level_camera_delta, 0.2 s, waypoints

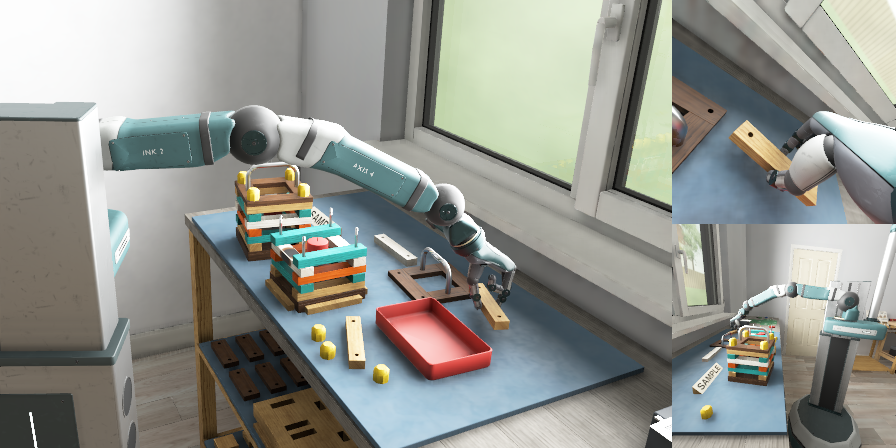R 316 652 1202, 0 100 -3, 99 0 14, 13, tips 15 27 124, 15 64 125, 7 45 63. Base. Camera 714, 1 38 92, 100 -3 0

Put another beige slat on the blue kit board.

R500525499500500499487t501515496i502486495m500500500 B500500500
